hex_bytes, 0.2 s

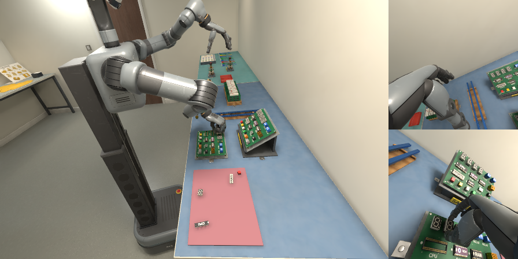R 72 611 859, 1 100 0, 95 -1 -32, 13, tips 18 25 123, 25 63 125, 6 45 63, -14 43 56. L 109 187 1020, 0 100 0, -98 0 -22, 96, tips 17 13 122, 29 -106 123, 6 -107 125, -18 -107 121. Base. Camera 1509, -7 56 83, 99 12 0

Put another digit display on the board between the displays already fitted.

7F680D81C7FF7FF7B1FFF800800800800800800800800800800800800800800800800800800000800800800800800800800800800800800800800800800
